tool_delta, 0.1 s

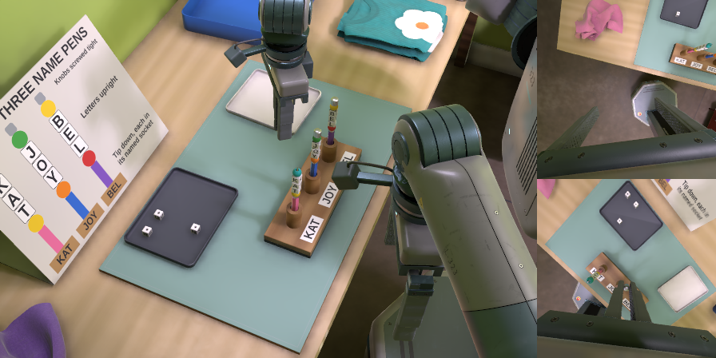R 25 902 867, 0 100 0, -24 0 97, 14. L 165 766 466, 0 100 0, 3 0 100, 128. Base. Camera 1098, 0 77 64, 100 0 0

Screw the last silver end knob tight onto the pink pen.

R505437478500500427497 L500500500 B500500500
